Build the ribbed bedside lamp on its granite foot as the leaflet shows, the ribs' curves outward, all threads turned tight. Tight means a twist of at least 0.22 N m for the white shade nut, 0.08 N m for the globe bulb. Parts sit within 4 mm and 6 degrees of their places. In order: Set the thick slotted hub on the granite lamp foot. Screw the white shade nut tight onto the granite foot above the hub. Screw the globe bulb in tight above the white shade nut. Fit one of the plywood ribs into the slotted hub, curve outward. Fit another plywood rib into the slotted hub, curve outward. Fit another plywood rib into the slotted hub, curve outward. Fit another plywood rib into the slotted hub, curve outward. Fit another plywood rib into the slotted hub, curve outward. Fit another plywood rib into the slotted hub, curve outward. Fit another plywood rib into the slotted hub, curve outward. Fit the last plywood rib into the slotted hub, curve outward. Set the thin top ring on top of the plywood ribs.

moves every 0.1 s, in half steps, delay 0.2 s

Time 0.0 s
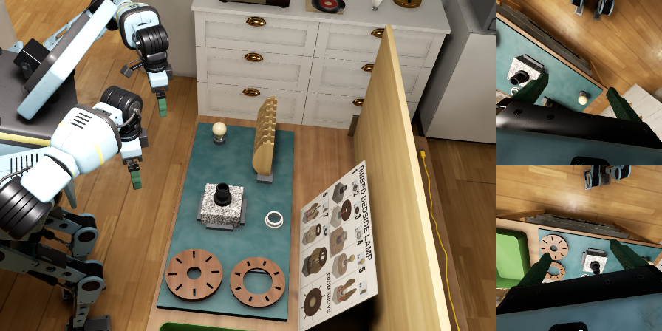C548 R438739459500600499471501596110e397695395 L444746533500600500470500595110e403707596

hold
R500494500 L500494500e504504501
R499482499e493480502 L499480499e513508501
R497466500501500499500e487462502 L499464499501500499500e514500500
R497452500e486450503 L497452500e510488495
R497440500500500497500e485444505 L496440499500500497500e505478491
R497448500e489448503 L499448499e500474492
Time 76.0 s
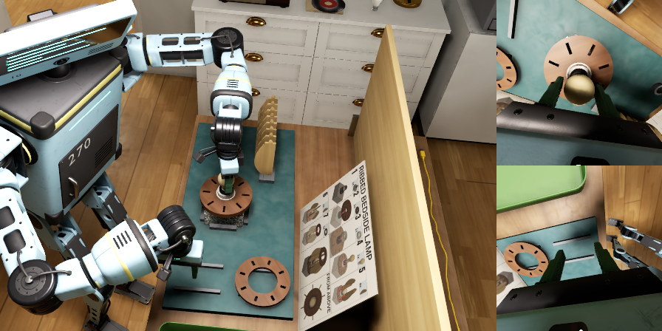C548 R470784410500600500400500507056e401737376 L496781486500600500475500597058e495716563

L500500500500396497500
L500498500501396499500e499490499
L500500500500396500500
L500500500500396500500
L499502501500396500500
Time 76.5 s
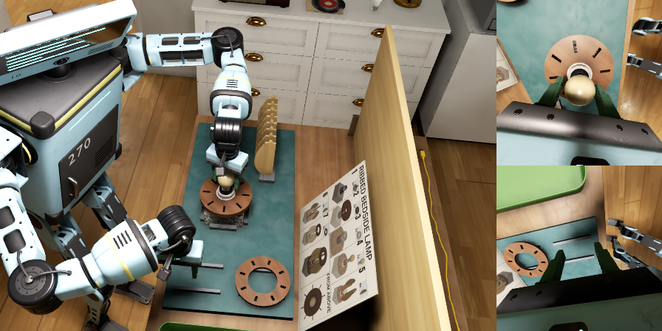C548 R470784410500600500400500507056e401737376 L496781487500600501406500533058e494715563

L500500500501396499500e500490497
L500500500501396499500
L500500500500398500500
L501498499499412499500
L500498500500434500500
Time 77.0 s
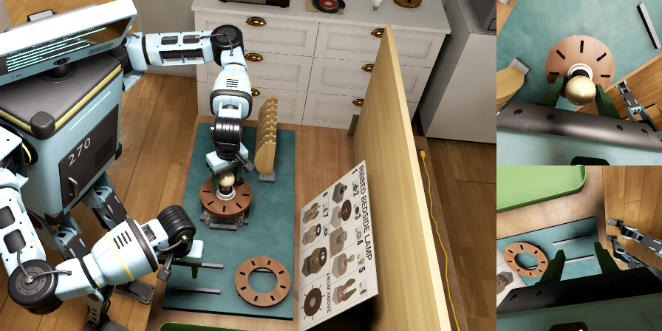C548 R470785410500600500400500507056e401738376 L496781486500600501419500441058e494714563

L500500500500464500500
hold
L500500500500498500500
L500500500500500500485
hold
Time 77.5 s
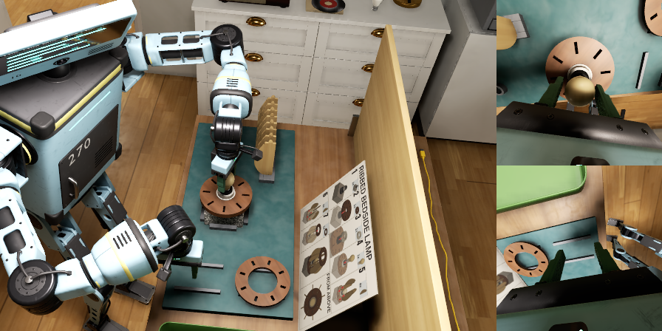C548 R470784410500600500400500507056e401737376 L496781486500600500458500409058e494713563

hold
hold
hold
hold
L500500503501530499500e500494497
L500500503501564499500
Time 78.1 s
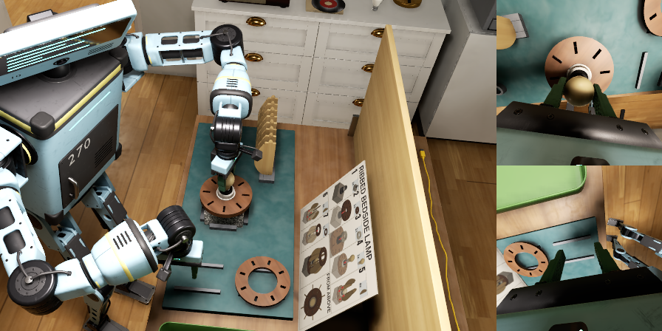C548 R470784410500600500400500507056e401737376 L496781486500600500458499409048e494713563

L500502503501588501500
L500502503501600501500
L502502504500606500500e500502500
L502502504500608500500
L502502504500608500500
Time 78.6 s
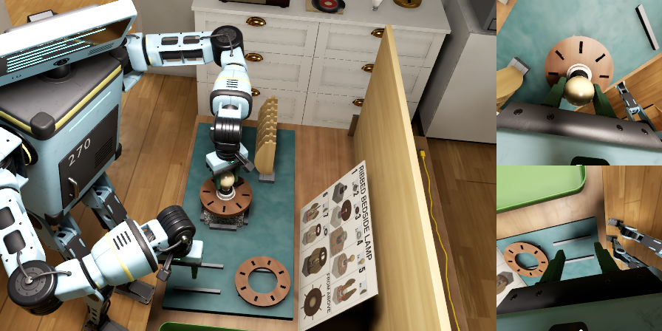C548 R470784410500600500400500507056e401738375 L496781486500600500410500457048e495714563

L502500504500606500500
L503500503500606500500
L504500504501608501500e500502500
L504500504501608501500
L504500504501606501500
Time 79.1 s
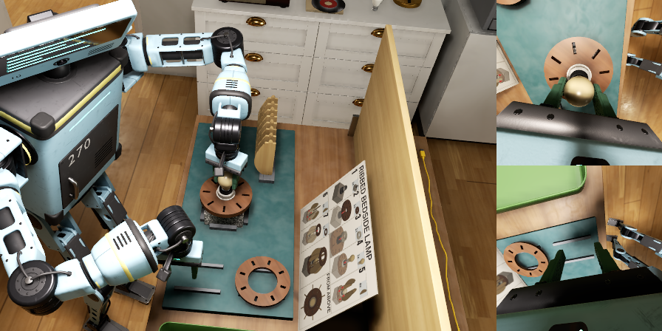C548 R470784410500600500400500507056e401738375 L496781486500600500410500543048e495716563

L504500504501608501500
L504500504501604501500e500500500
L506500503501588501500
L506500503500570500500
L506500503501552499500
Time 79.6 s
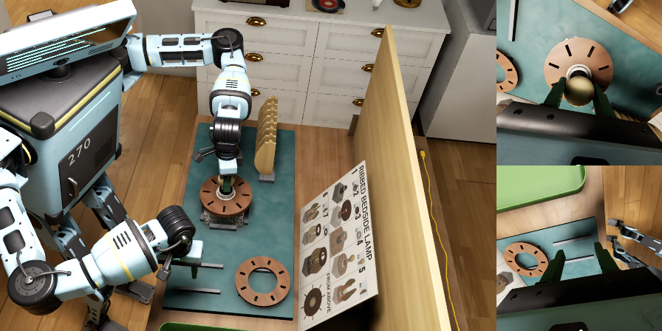C548 R470784410500600500400500507056e401738375 L496781486500600500495500600048e495717563

L504500501501536499500
L504500501500522500500
L501500501500496500500
hold
hold
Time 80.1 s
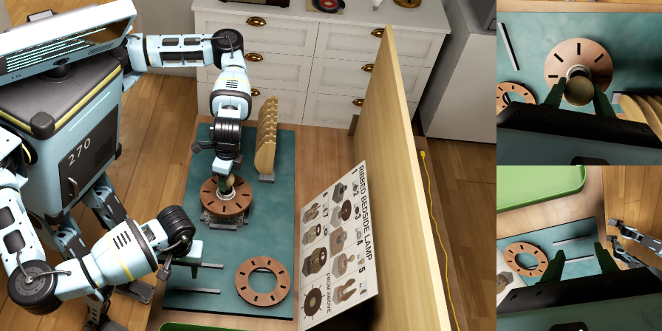C548 R470784410500600500400500507056e401738375 L496781486500600500529500596048e495717563

hold
hold
L501500501500524500500
L501500501500544500500
L500500500500534500500
L500500500
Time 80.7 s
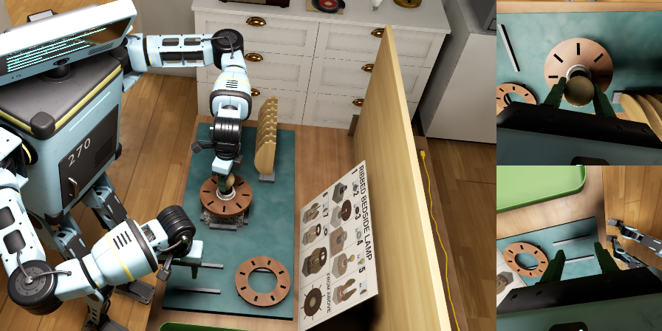C548 R470784410500600500400500507056e401738375 L496781486500600500536500593048e495717563

L500500500500506500500
hold
hold
L499500501500502500514
hold
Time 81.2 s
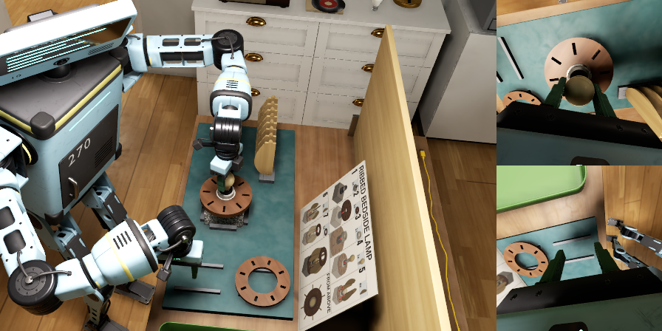C548 R470784410500600500400500507056e401738375 L496781486500600500544500590048e495718563

L500500500
hold
L500496500
L500480500500498500500
L500460500500496500500
L501436501500492500500
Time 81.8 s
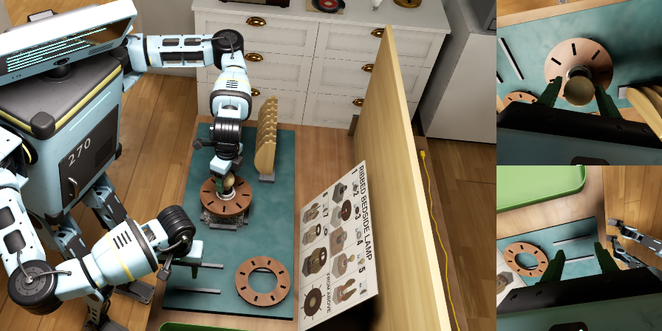C548 R470784410500600500400500507056e401738375 L496781486500600500545500589062e495718564

L506422505500490500460
L522438521500488500460e494466521
L539462540500484500460
L559488563500482500470
L572504578500480500500
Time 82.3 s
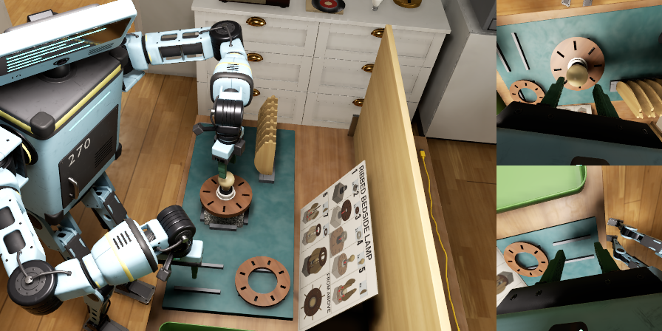C548 R470784410500600500400500507056e401737375 L498766488500600500538500592047e494710566

L578510584501478501500
L578510584500478500500
L578512584501478499500e487506551
L573510580501480499500e487504543
L559506563500484500500e491504527
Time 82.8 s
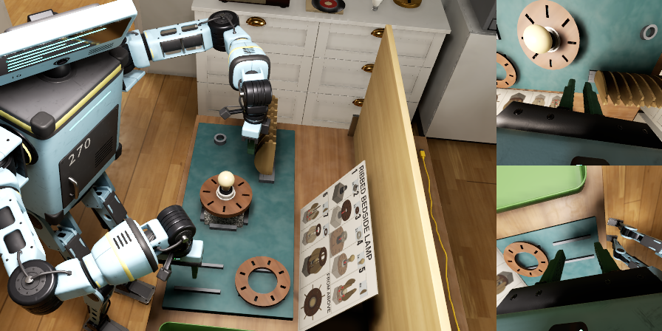C548 R470784410500600500400500507056e401738376 L517766508500600500520500598017e491712582

L541504544500490500500
L520506522
L507504507501498499500
hold
L499498499
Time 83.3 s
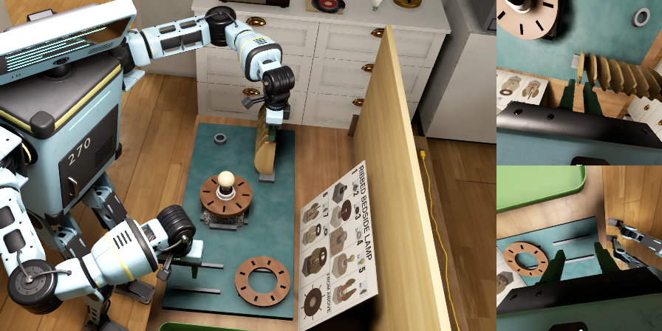C548 R470784410500600500400500507056e401737376 L530768523499600500507500600017e489713589

L499502499
L500512500
L500526500
L500542500
L500552500
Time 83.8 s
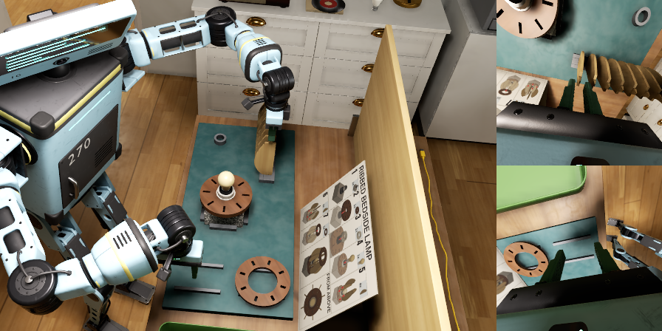C548 R470784410500600500400500507056e401737376 L530769523500600500507500600017e489714589

L499546501
L499534501500500500483
L500516500
L500506500
hold
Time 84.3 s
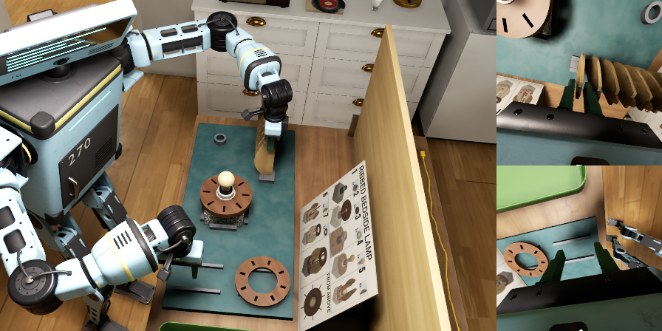C548 R470784410500600500400500507056e401737376 L530780523500600500507500600013e490718589

L500500500
L500488500
L500470500
L500444497500498500500
L497424494500496500500
L491424480500486500500
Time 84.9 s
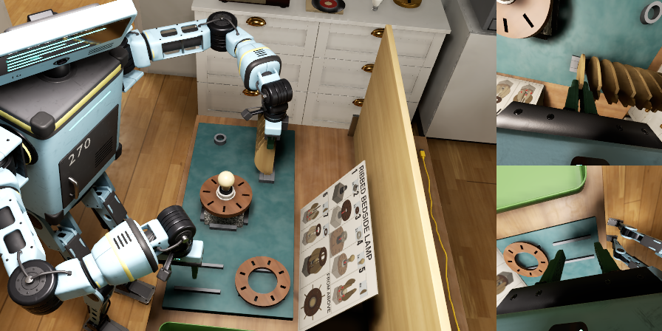C548 R470784410500600500400500507056e401737376 L530777523500600500507500600005e490718589

L481436465500472500500e504466479
L470452442500454500500e507466463
L461462422500438500500
L462472404500426500500
L464482392500420500500
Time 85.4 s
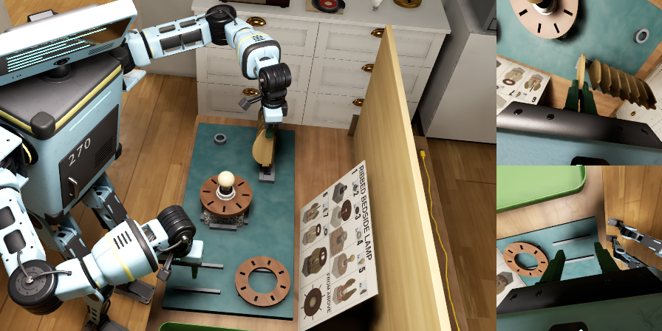C548 R470785410500600500400500507056e401738376 L526760516500600500486500599005e490709584

L470492386500418500500
L475498386500420500500e504484399
L467502395500422500500e497484407
L453500407499426499500
L430498434499434499500
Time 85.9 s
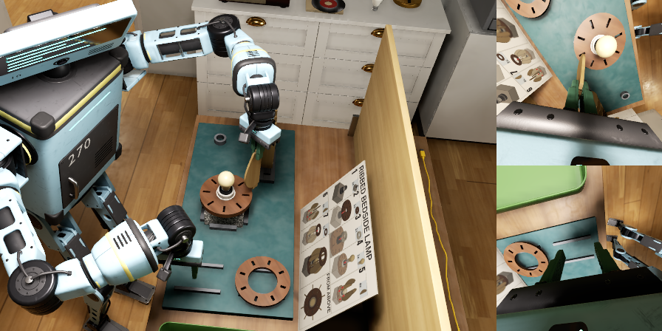C548 R470784410500600500400500507056e401738375 L517756487499600501424499564005e493704560

L412502459500442500500
L422502481500458500500
L445502492500474500500
L473500499500488500500
L492500500
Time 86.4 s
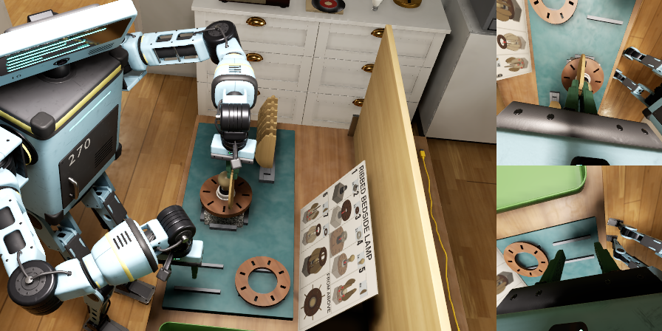C548 R470784410500600500400500507056e401738375 L499756471500600500401500514005e491701548

hold
hold
L500502500500498500500
L500506497
L500510497
L501510499
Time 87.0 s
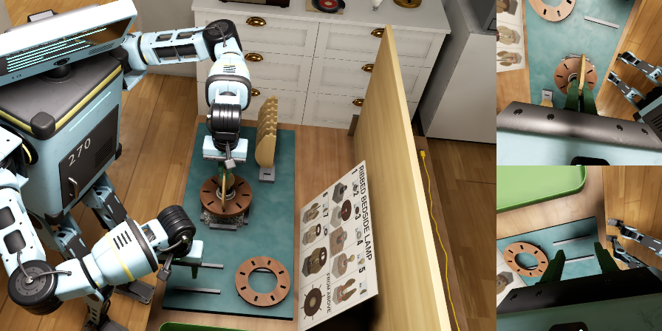C548 R470784410500600500400500507056e401738375 L495756471500600500400500508005e491700548

L500510500
L500510500
L500512500
L500512500
L500510500
